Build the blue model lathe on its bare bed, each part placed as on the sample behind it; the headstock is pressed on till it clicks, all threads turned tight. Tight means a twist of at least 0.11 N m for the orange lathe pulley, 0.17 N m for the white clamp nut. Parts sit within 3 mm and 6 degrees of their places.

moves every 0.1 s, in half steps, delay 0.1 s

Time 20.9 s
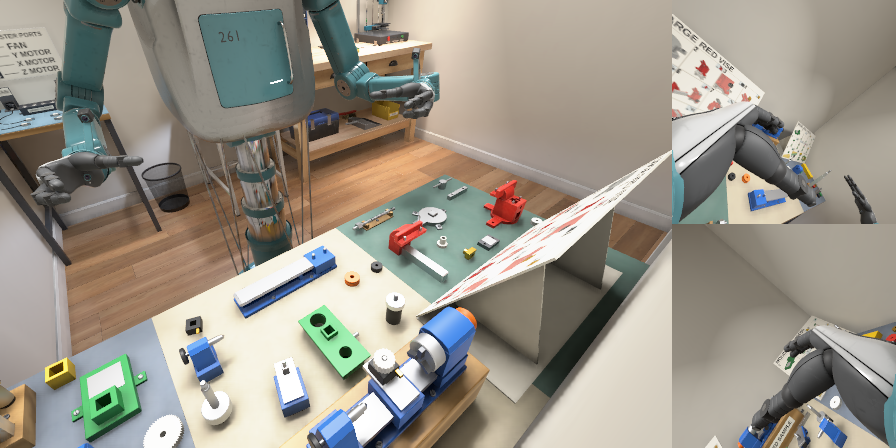C537 R411552352593486466465490407096t515488623i521606624m504606625e340549451 L527550422413496451451501587096t515512623i521394624m504394625e510561520

hold
L500502500
L497506498504500498500
L490516496512500496500e501500503
L484528495520502491500e500500504
L481540493526500488500e499500506
L480550495533498485500e499498509
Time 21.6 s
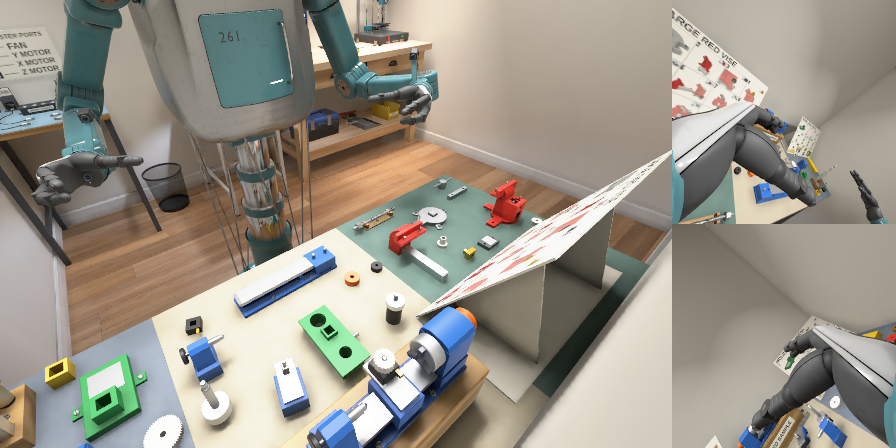C537 R411552352593486466465490407096t515488623i521606624m504606625e340549451 L525554421413505452452494587096t515512623i521394624m504394625e510561521

L482556496537496483500e500498512
L487560499538492477500e500498512
L493560500539488475500e500498514
L501556503539484472500e500496514
L510550506535480470500e500496514
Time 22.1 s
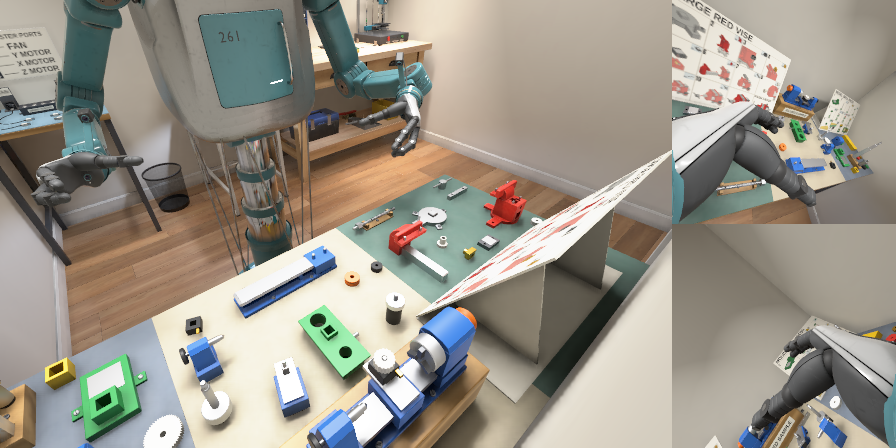C537 R411552352593486466465490407096t515488623i521606624m504606625e340549451 L522572421422540453441474576096t515512623i521394624m504394625e510560525

L518542509530476467500e498496515
L524530510524474465500e498498515
L528516508518472467500e500498514
L531504507513474468500e501496513
L529494506507476469500e500496512
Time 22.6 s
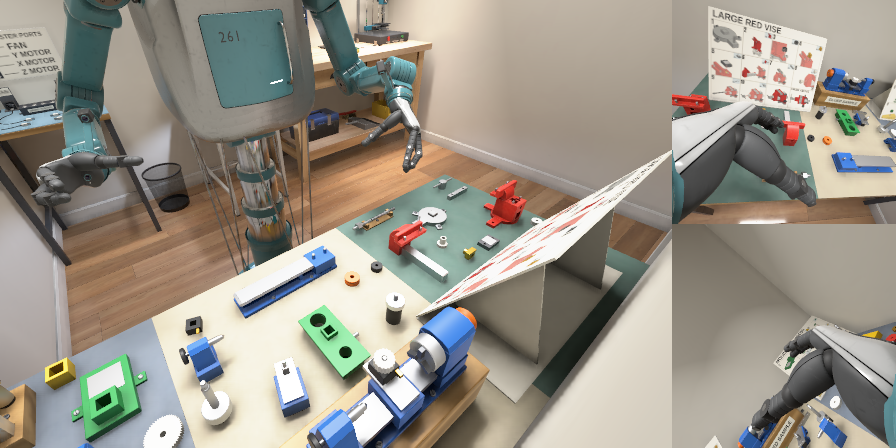C537 R411552352593486466465490407096t515488623i521606624m504606625e340549451 L528580422446567449420480557096t515512623i521394624m504394625e510560528

L526486507503478473500e498498511
L523484505498480477500e498498511
L518484504497484482500e499498509
L512486503497488486500e500498504
L508488503498492492500e499500502
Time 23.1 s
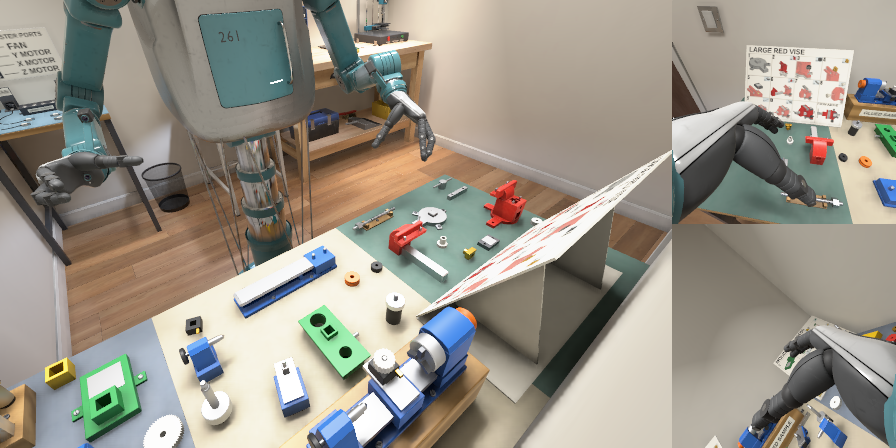C537 R411552352593486466465490407096t515488623i521606624m504606625e340549451 L535576424471576442409497542096t515512623i521394624m504394625e510559531

hold
hold
hold
R501502498
R501506494503500507500
R504512486505502515500
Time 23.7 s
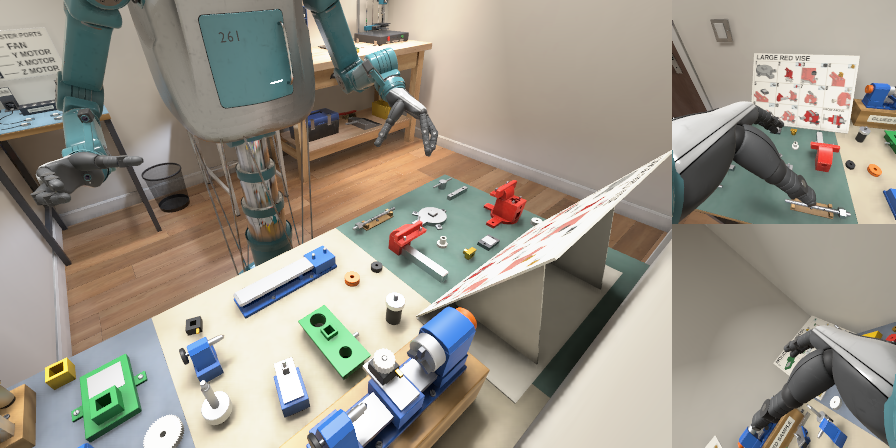C537 R411552352593487466465490407096t515488623i521606624m504606625e340549450 L536575424474577441408500539096t515512623i521394624m504394625e510559531

R507520478507502526500
R510528473512500533500
R511534471514498542500
R510540476515494547500e501504475
R508542484516490550500e503506476
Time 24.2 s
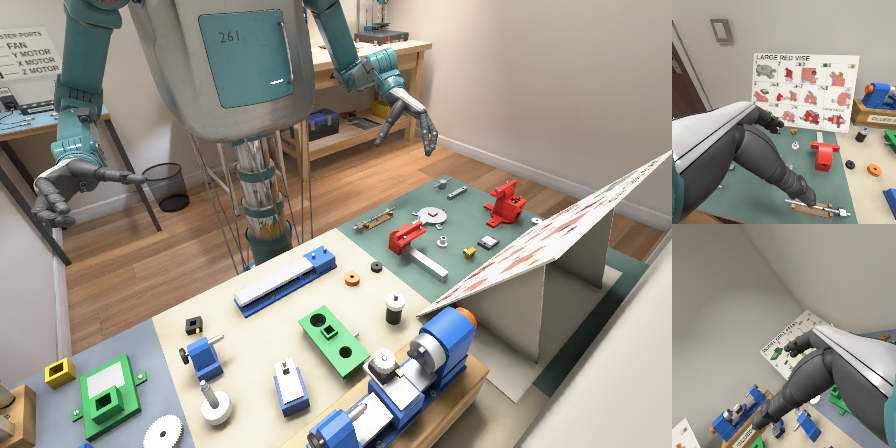C537 R414561345592521467469489406096t515488623i521606624m504606625e341550446 L536575424474577441408500540096t515512623i521394624m504394625e510559531

R509540494518482551500e506506475
R505538503517478553500e506508475
R503532514514474549500e506506475
R499528521515472545500e505506477
R497520524513470539500e505504477
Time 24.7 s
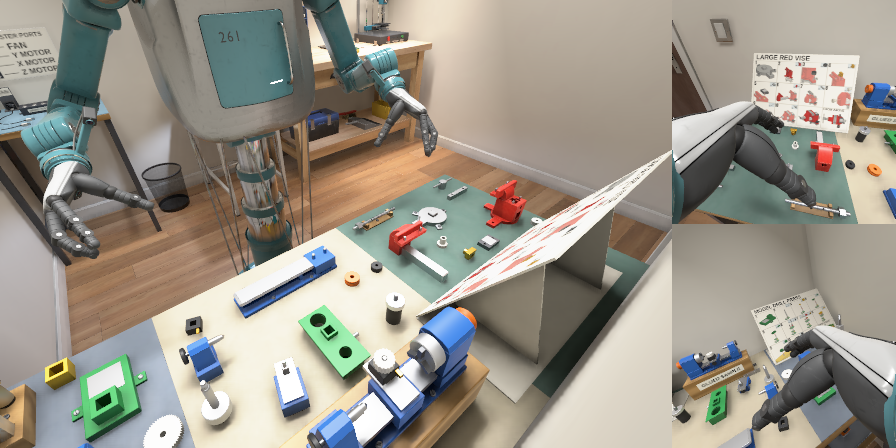C537 R415571347580559488490492401096t515488623i521606624m504606625e342552440 L536575424474577441408500540096t515512623i521394624m504394625e510559531

R494514525510472532500e503502480
R495512523507478526500e501500487
R495508516504484517500e501500491
R496502510502492508500e501500494
Re499500497
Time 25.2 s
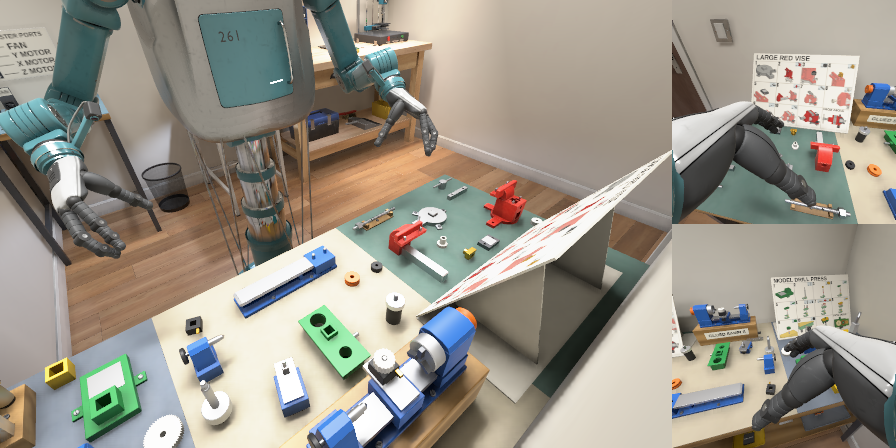C537 R413575353564576507511499401096t515488623i521606624m504606625e343552436 L536575424474577441408500540096t515512623i521394624m504394625e510559531

hold
hold
hold
B507500500
B521500500
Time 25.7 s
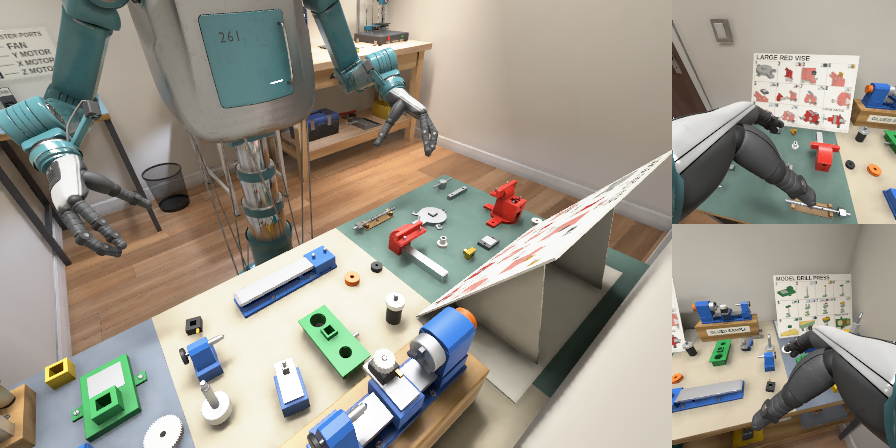C537 R413575353564576507511500401096t515488623i521606624m504606625e344552436 L536575423474576441408500540096t515512623i521394624m504394625e510559530

L503502495 B536500501
R507504493 B547501501
B551501501
B547501501
B536500501
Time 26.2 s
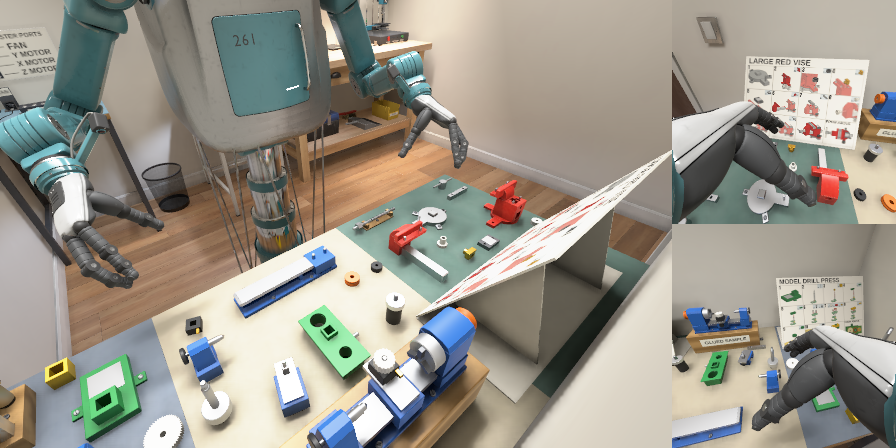C537 R429575334564577507511500401096t515488623i521606624m504606625e358552417 L551575404474577441408499539096t515512623i521394624m504394625e524559512

R496500502500498500500 B520500500
hold
hold
hold
hold
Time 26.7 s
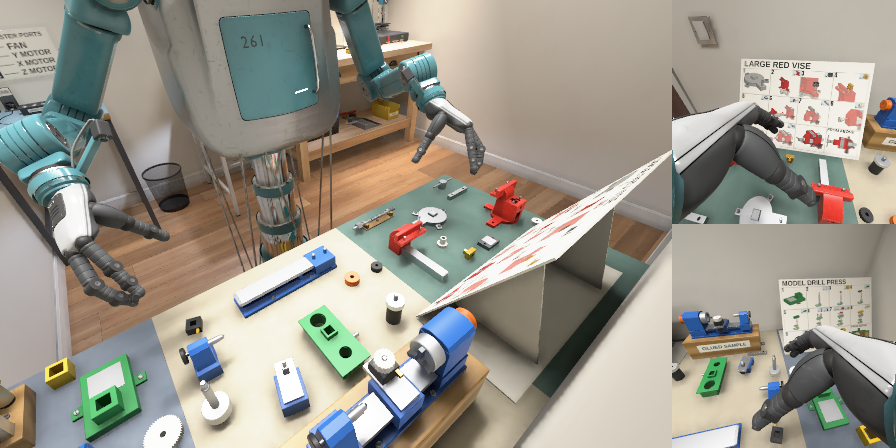C537 R431575330564577508512500401096t515488623i521606624m504606625e361552412 L554575401474577441408500539096t515512623i521394624m504394625e527559508

hold
hold
hold
hold
hold
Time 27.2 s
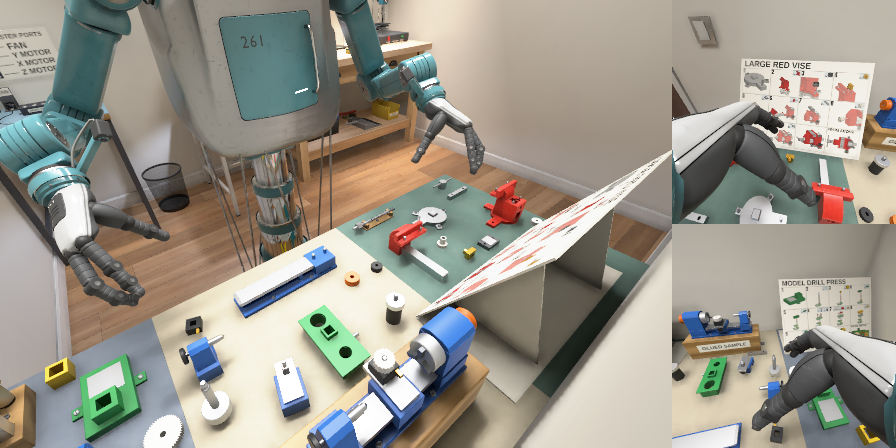C537 R431575330564577508512500401096t515488623i521606624m504606625e361552412 L554575401474577441408500539096t515512623i521394624m504394625e527559508

R499502494498498503500t500505501i500495501m500494500
R497504486497496508500t500511501i500489501m500489500
R495510471496492514500t500511501i500488501m500488500
R492514457492488521500t500513500i500488500m500488500
R488516448488486526500t500506501i500497500m500498500
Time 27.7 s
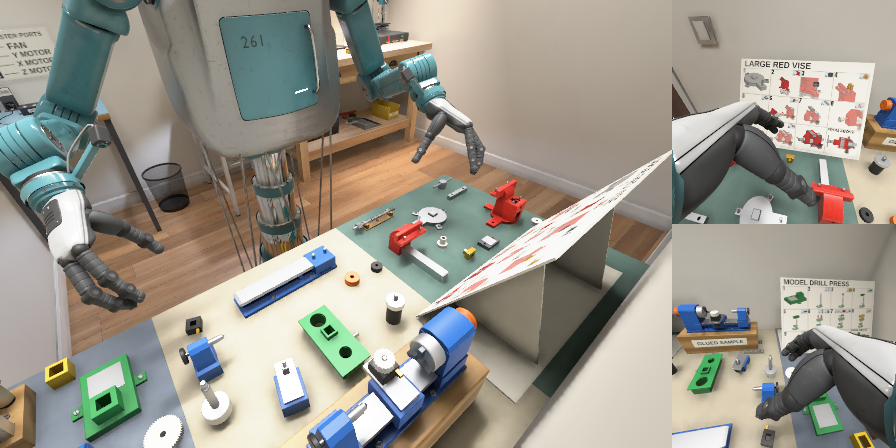C537 R430577325556583508518498402076t515501624i521592626m504593625e360551405 L554575401474577441408500539096t515512623i521394624m504394625e527559508

R487518445489484529500t501525499i500485500m500492499
R487520442488484530500t500503500i500497500m500496500
R488520440488484530500t500514499i500490500m500493500
R488520440488484530500t499492500i500504500m500499501
R488520440488484530500
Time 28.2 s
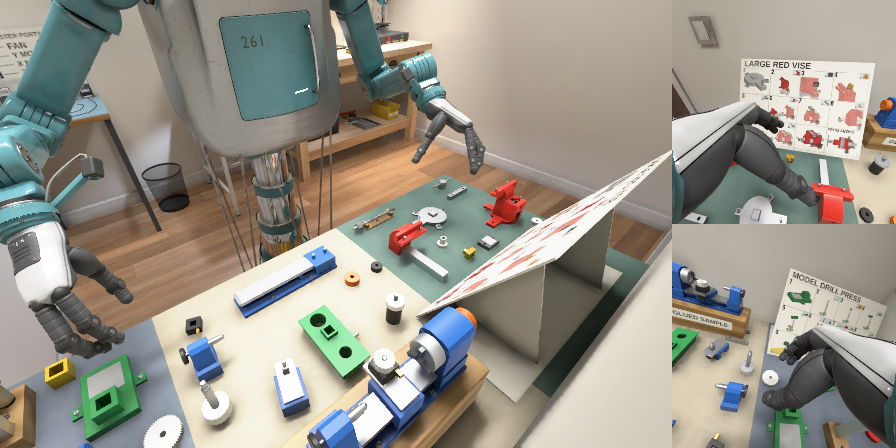C537 R425584308528596505535495406056t515513625i521583626m504586626e360545388 L554575401474577441408500539096t515512623i521394624m504394625e527559508

R488522440486484529500m500501500
R488522440486484529500
R487522442487484532500
R488520443487484532500
R488522443488484530500
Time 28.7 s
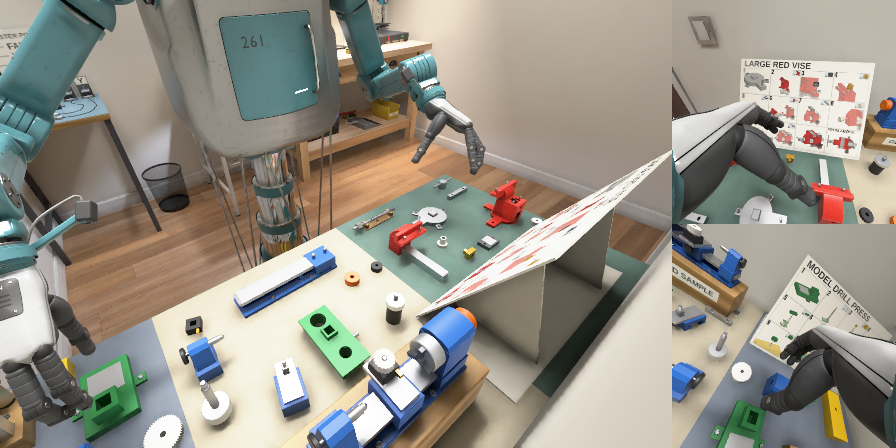C537 R421589294503600497548496412064t515508625i521586626m504586625e365541375 L554575401474577441408500539096t515512623i521394624m504394625e527559508

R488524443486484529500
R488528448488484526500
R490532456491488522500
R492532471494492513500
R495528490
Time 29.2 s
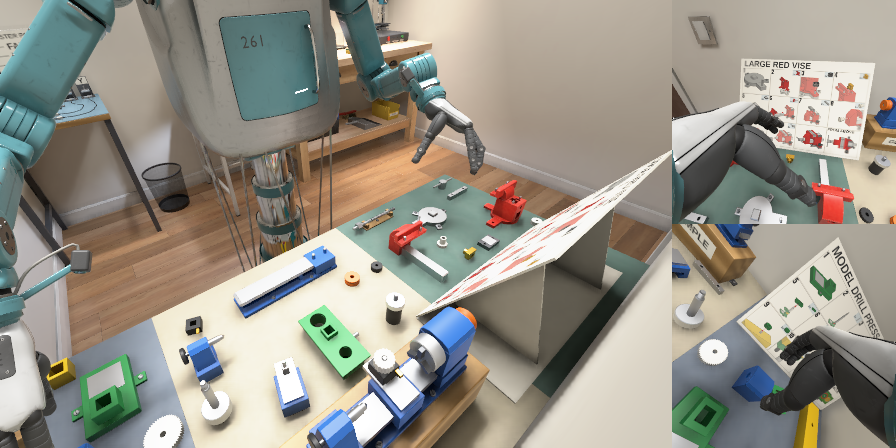C537 R417597281483598488559500419064t515508625i521586626m504586625e373540367 L554575401474577441408500539096t515512623i521394624m504394625e527559508

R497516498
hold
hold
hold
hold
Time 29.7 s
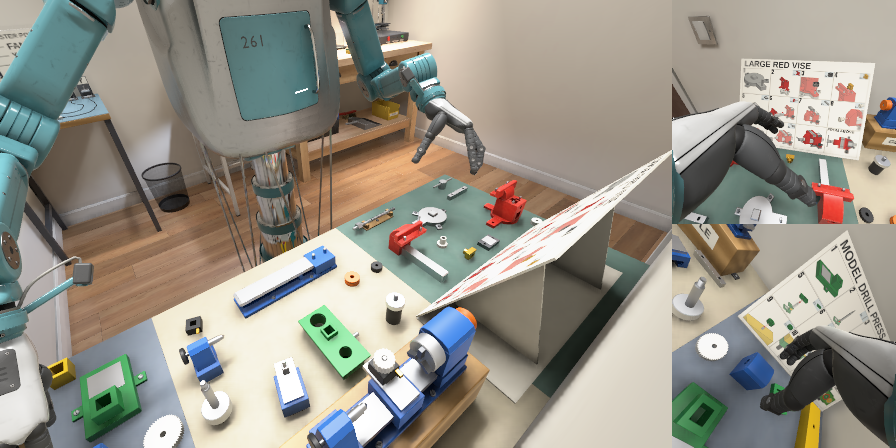C537 R417599281483598488559500419064t515508625i521586626m504586625e374541367 L554575401474577441408500539096t515512623i521394624m504394625e527559508

hold
R507498497502500497500
R513496494507500493500
R524490489512500484500
R534486484517498477500
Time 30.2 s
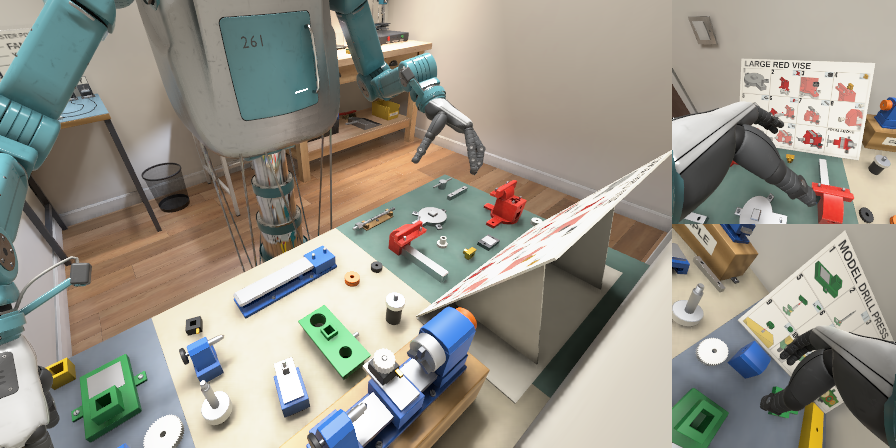C537 R420598280489599492559500419064t515508625i521586626m504586625e376540365 L554575401474577441408500539096t515512623i521394624m504394625e527559508

R538488481519498474500
R537498483518498476500
R525512490511500483500
R511522497504500493500
R502518501
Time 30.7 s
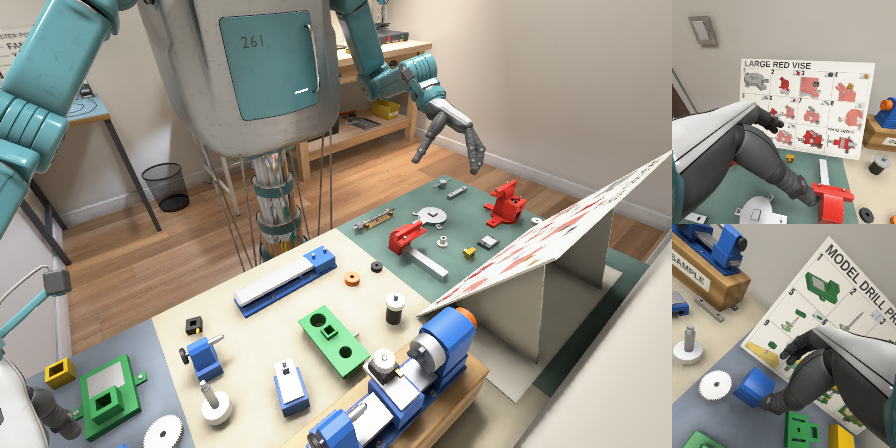C537 R428599277506600504560500420064t515508625i521586626m504586625e385539359 L554575401474577441408500539096t515512623i521394624m504394625e527559508

hold
hold
hold
R501510503
R501520503
R502534504
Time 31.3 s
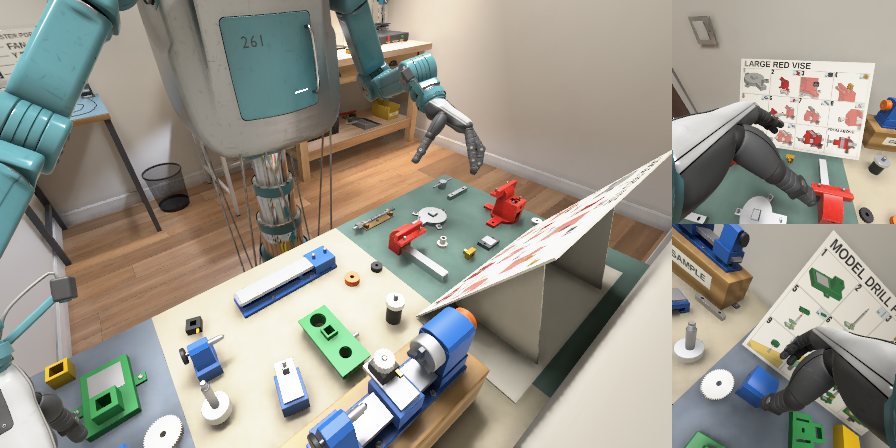C537 R428602278506600504560500420064t515508625i521586626m504586625e386540360 L554575401474577441408500539096t515512623i521394624m504394625e527559508

R502542504499500502500
R502544504
R502540501t501501500i500499500m500497500
R502532501t501503500i500497500m500495500
R502526501m500495500
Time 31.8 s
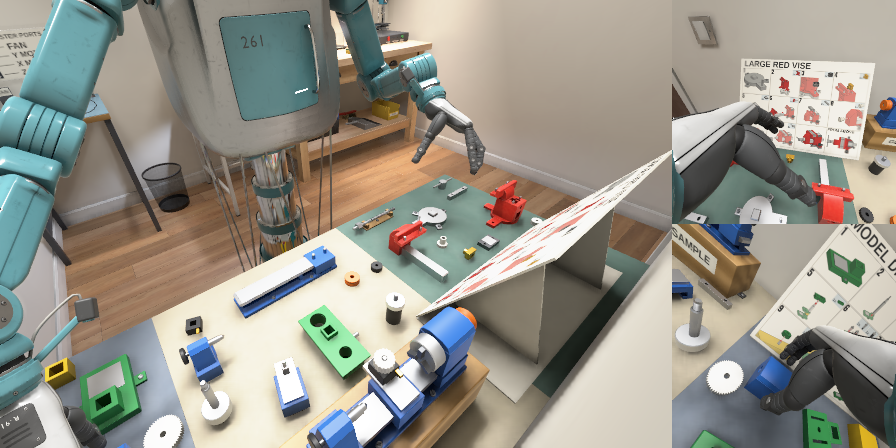C537 R428612278505600504560500420061t515509625i521585626m504584625e392541359 L554575401474577441408500539096t515512623i521394624m504394625e527559508

R500512500t500503500i500497500m500495500
R500504500t500503500i500496500m500495500
Rm500495500
Rt500503500i500496500m500495500
Rt500503500i500495500m500495500
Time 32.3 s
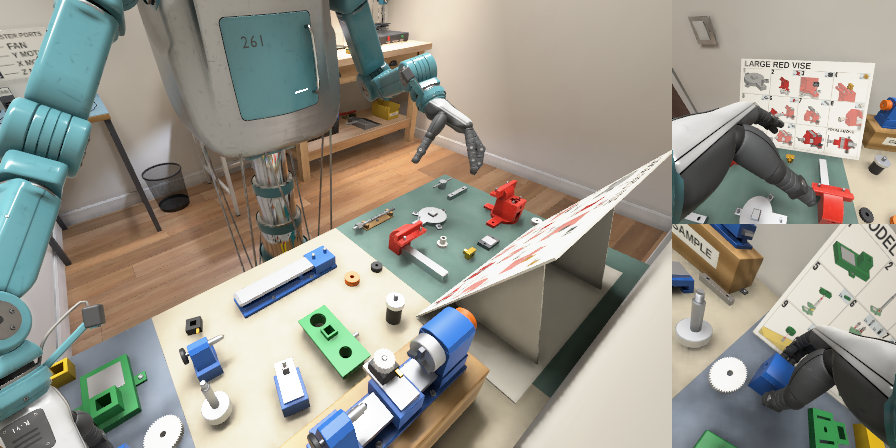C537 R428614278505600504560500420050t515513625i521580626m504576625e393541359 L554575401474577441408500539096t515512623i521394624m504394625e527559508

Rt500504500i500494500m500495500
Rt500504500i500494500m500495500
Rt500505500i500493500m500495500
Rt500500499i500493500m500500499
Rt500501499i500498499m500499499
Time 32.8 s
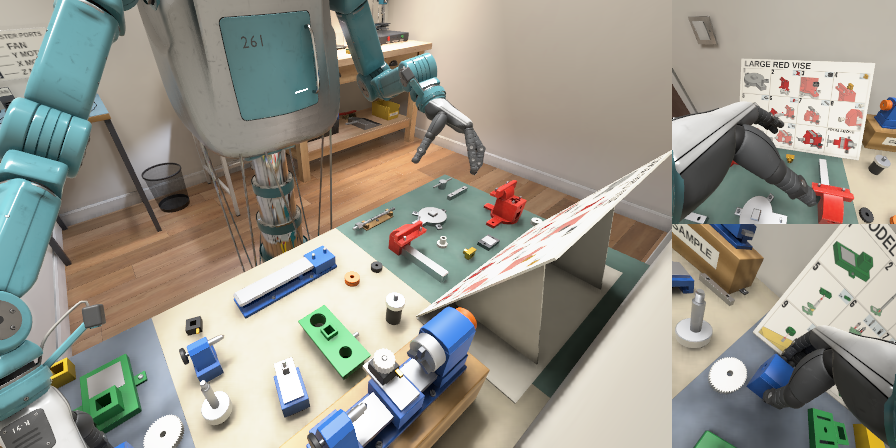C537 R428613278505600504560500420041t515515625i521572626m504571626e393541359 L554575401474577441408500539096t515512623i521394624m504394625e527559508

Rt501517497i500490497m500494498
Rt502534492i499481494m500489497
Rt504543485i499474491m500486495
Rm500486495
Rt504542485i499473490m501485495
Rm501484495
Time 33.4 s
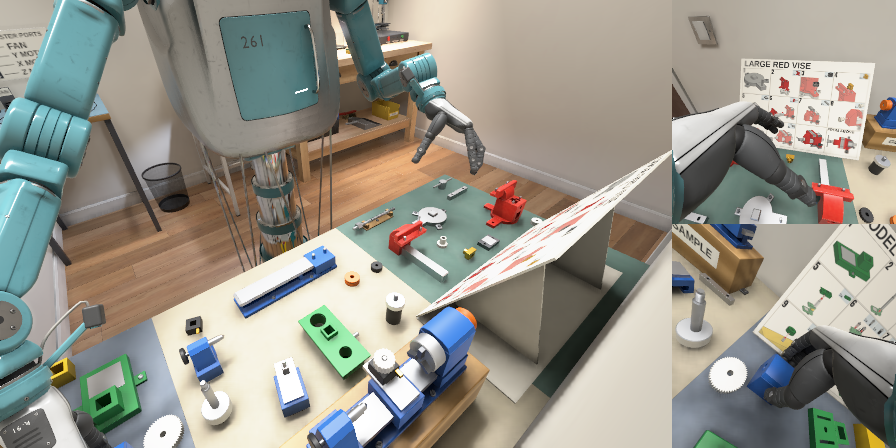C537 R428614278505600504560500420037t515518624i521571625m504571625e393541359 L554575401474577441408500539096t515512623i521394624m504394625e527559508

hold
hold
R500488500
R501472503
R508448514
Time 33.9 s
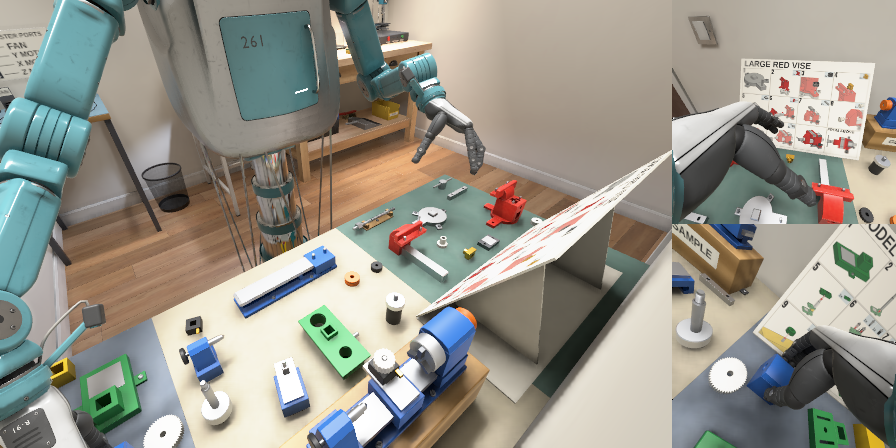C537 R429612278505600504560500420037t515518624i519570625m504570625e391541360 L554575401474577441408500539096t515512623i521394624m504394625e527559508

R519428531
R532420551
R539420565
R546426574
R550432579
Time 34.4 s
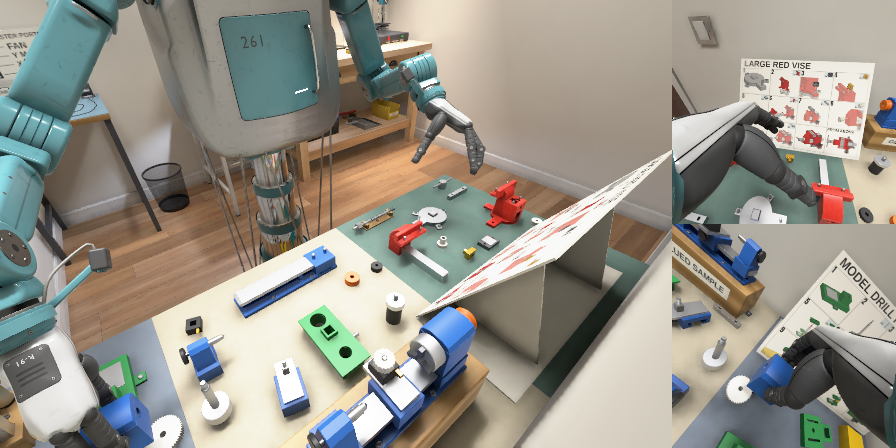C537 R435594290504600503560500420037t515518624i519570625m504570625e377542367 L554575401474576441408500539096t515512623i521394624m504394625e527559508

R553446585
R557458590
R560476597
R560488597
R561496598
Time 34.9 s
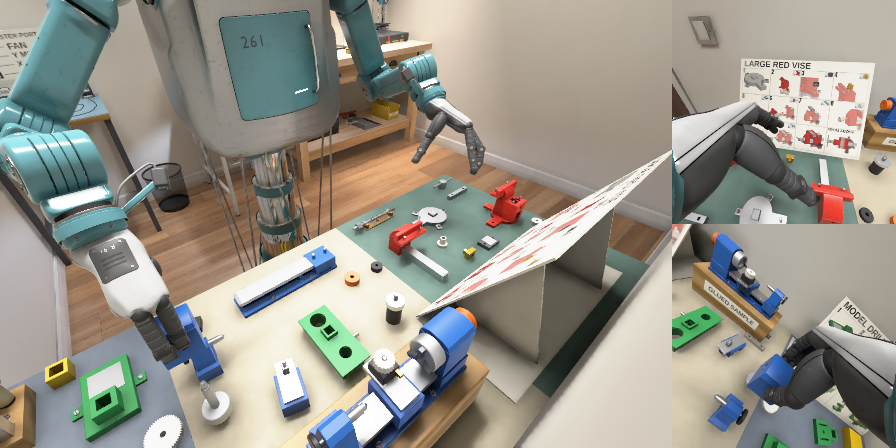C537 R449583313505600503560500420037t515518624i519570625m504570625e375547374 L554575401474577441408500539096t515512623i521394624m504394625e527559508

R560498597
R560500599
R559500598501498498500
R560502597
R560506597
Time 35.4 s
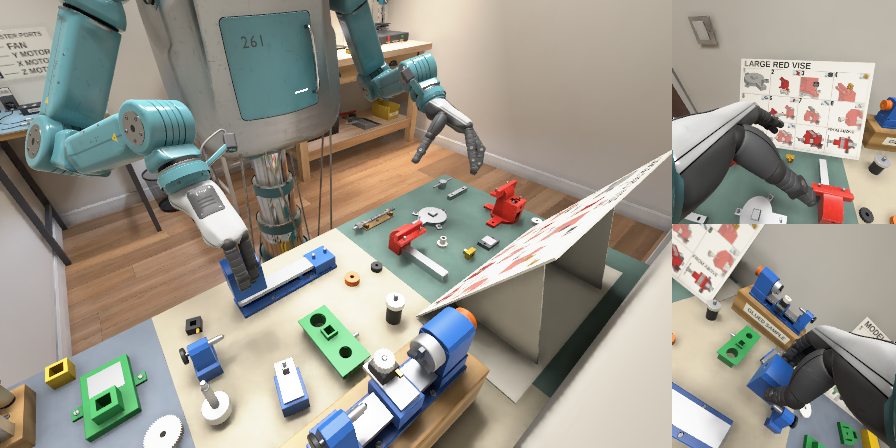C537 R465583338505600504560500420037t515518624i519570625m504570625e383555382 L554575401474577441408500539096t515512623i521394624m504394625e527559508

R560516597t502541485i501473491m500484494
R558526596
R556538592
R552546587
R547550579
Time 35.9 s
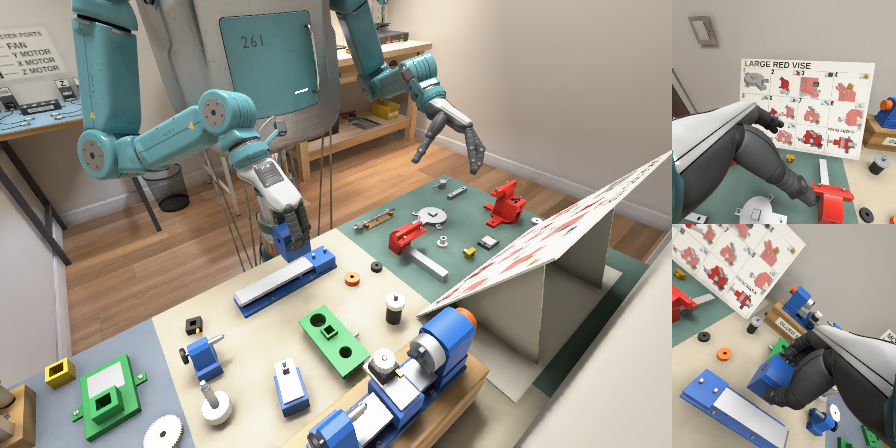C537 R480589363505600504560500420037t514518624i522570625m503570625e394563395 L554575401474577441408500539096t515512623i521394624m504394625e527559508

R542550569
R527542543t505542485i498475491
R511532521
R503516507
hold
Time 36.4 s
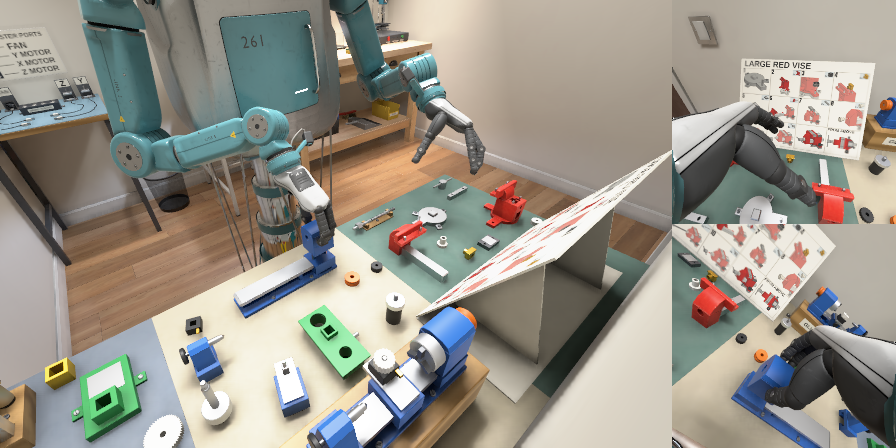C537 R487600375505600504560500420037t513518624i522570625m503570625e398565403 L554575401474577441408500539096t515512623i521394624m504394625e527559508

R500500500
hold
hold
R500500500499500502500t506542485
R500502500498502503500
R502506501497502505500
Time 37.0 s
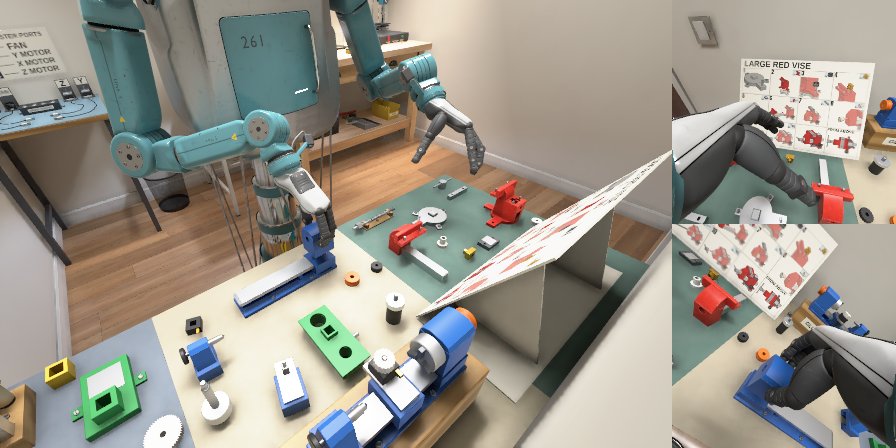C537 R487600375504600503560500420037t514518624i522570625m503570625e399565403 L554575401474577441408500539096t515512623i521394624m504394625e527559508

R502508501498502503500
R502508501499502502500
R500510500
R500512500
R500510500
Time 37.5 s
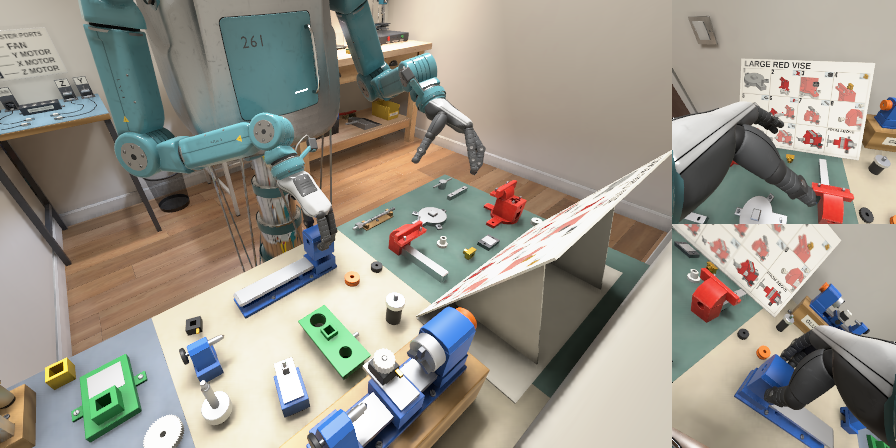C537 R488603376503600502559500419037t515518624i522570625m503570625e400566404 L554575401474577441408500539096t515512623i521394624m504394625e527559508

R500510500
R498512499
R498512499
R500512500
R500510500
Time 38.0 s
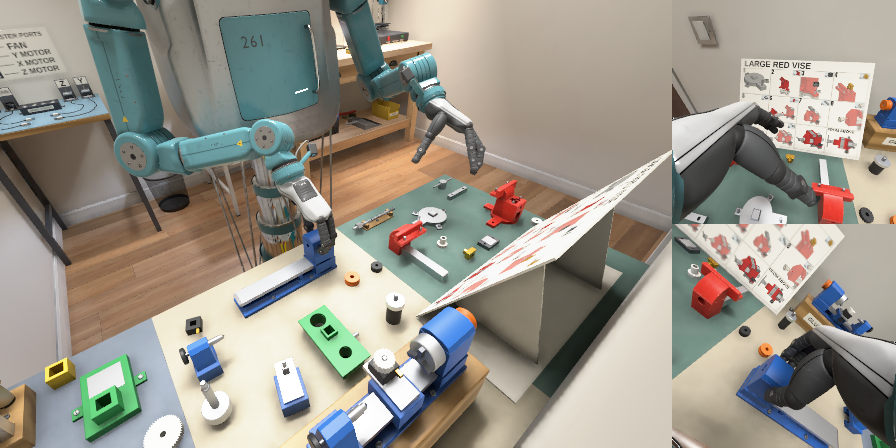C537 R487605375503600502559500419037t514517624i522570625m503570625e399566404 L554575401474577441408500539096t515512623i521394624m504394625e527559508

R500512500
R500500500
hold
Rt506542485i498474491m501483493
hold
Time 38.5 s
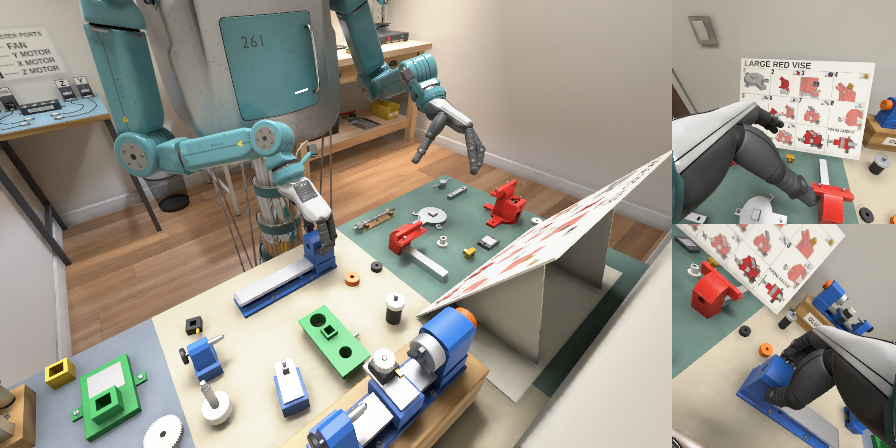C537 R487605375503600502559500419037t514517624i521570625m503570625e399566404 L554575401474577441408500539096t515512623i521394624m504394625e527559508

hold
hold
R500504500t509553475i500467486m501479491
R500508500t509555473i500465485m501478490
R500512500t509556472i499465484
R502516501
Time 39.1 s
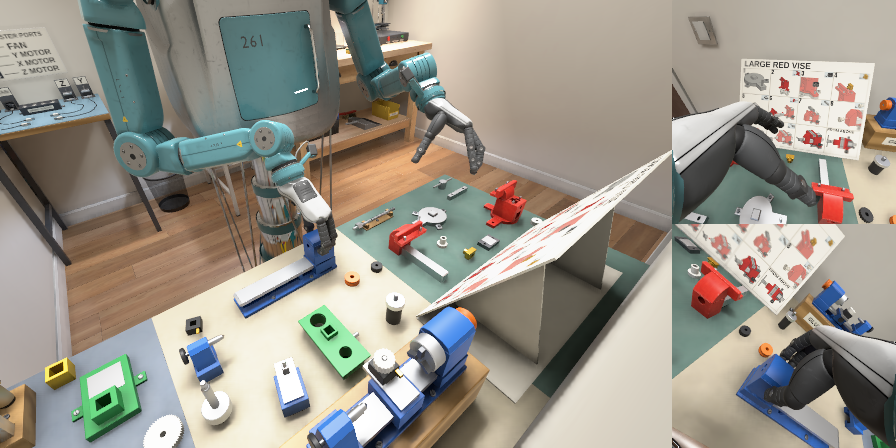C537 R487606375503600502559500420037t515518624i522569625m503570625e399566404 L554575401474577441408500539096t515512623i521394624m504394625e527559508

R500522500
R500526500
R497528501t507556472i499464484m502481493
R497530501
R499530502
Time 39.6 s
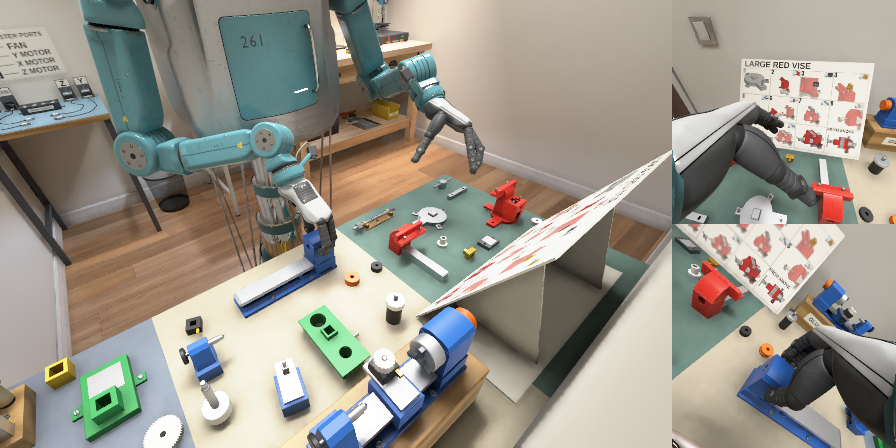C537 R488606375504600502559499419037t514517624i520568625m504569624e399566404 L554575401475576441408500539096t515512623i521394624m504394625e527559508

hold
hold
R497516501t503532491i500481494m500490497
R497506501t500501500i500500501m500500501
R499504502t500499500i500501500m500501500
Rt500499500i500502500m500502500
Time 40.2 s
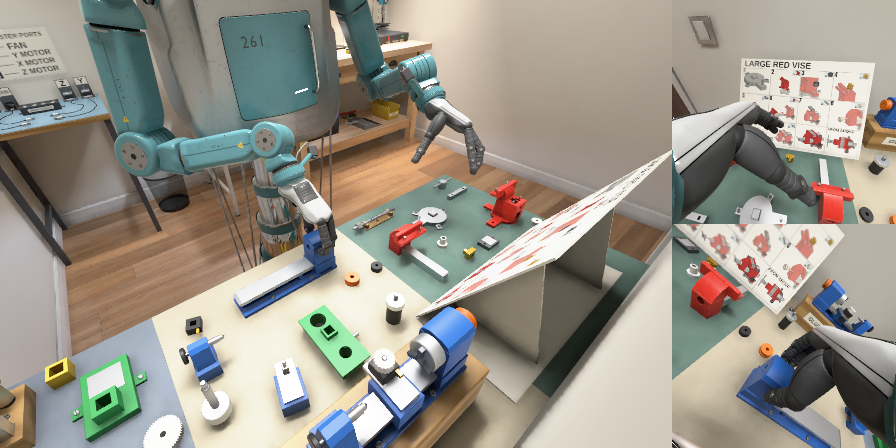C537 R488606375503600502559500419040t514514624i520569625m504569625e399566404 L554575401474577441408499539096t515512623i521394624m504394625e527559508

Rt500499499i500502499m500502499
Rt500499500i500502500m500502500
Rt501495500i500509500m500509500
Rt501493500i500516500m500515500
Rt501495500i500511500m500511500
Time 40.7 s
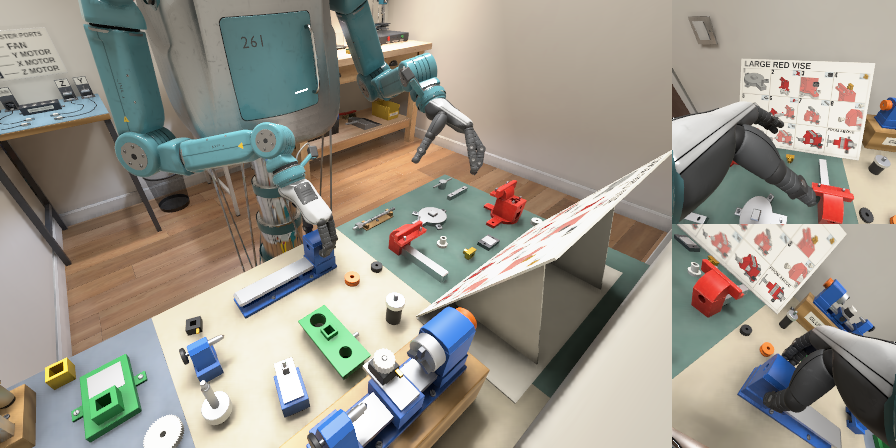C537 R488607376503600502559500419051t514511624i520577625m504577625e399566405 L554575401474577441408500539096t515512623i521394624m504394625e527559508

Rt501499500
R500498500i501500500
R498488499m500500501
R498476499
R495454492
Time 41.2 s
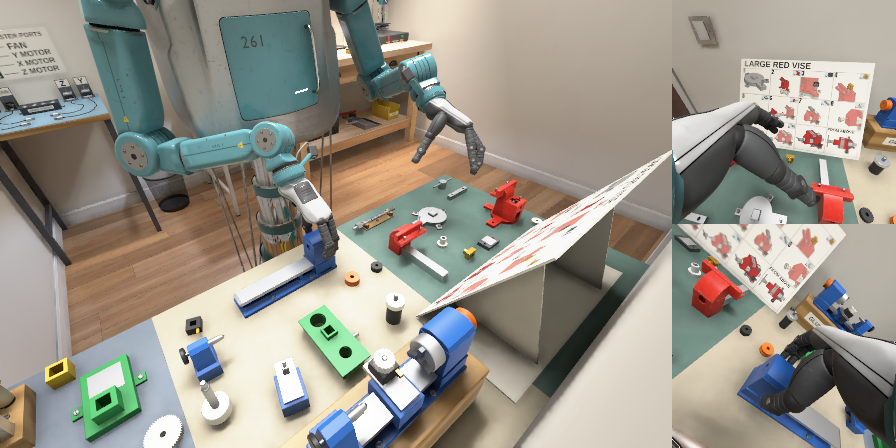C537 R487604375503600502559500419062t515508624i521585625m504585625e399566404 L554575401474577441408500539096t515512623i521394624m504394625e527559508

R490436482502502497500
R474434458505504489500
R461444435509506482500e455486460
R452462418511506479500
R449474411514506478500
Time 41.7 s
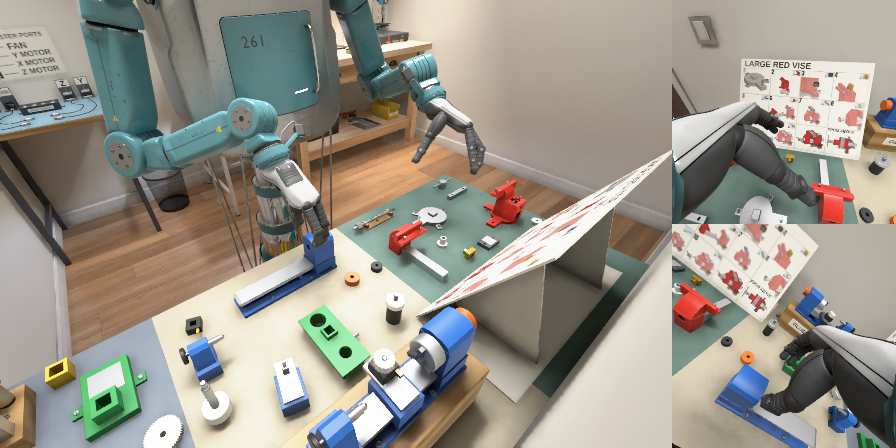C537 R482590366512599506557498418062t515508624i521585625m504585625e391563397 L554575401474576441408500539096t515512623i521394624m504394625e527559508

R451476420513506480500
R460472432509506482500
R471476451506506487500
R481486469504504493500
R492494486502502497500
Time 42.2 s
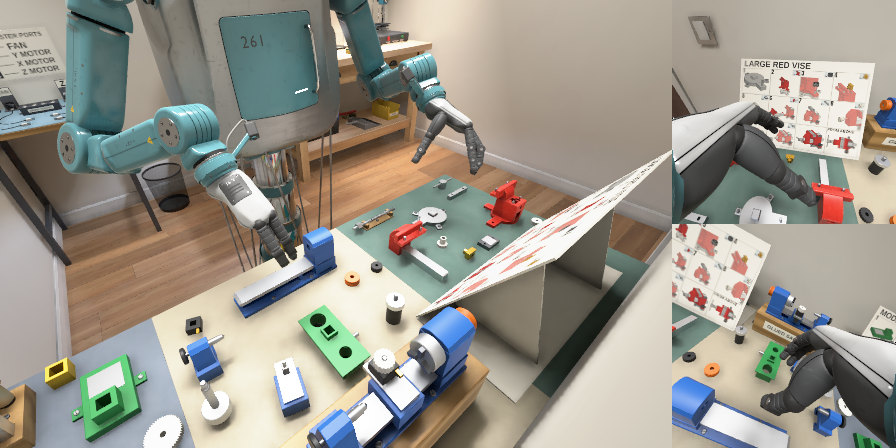C537 R472584348528595514552497415062t515508624i521585625m504585625e381558390 L554575401474577441408500539096t515512623i521394624m504394625e527559508

hold
hold
hold
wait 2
R499502502
hold
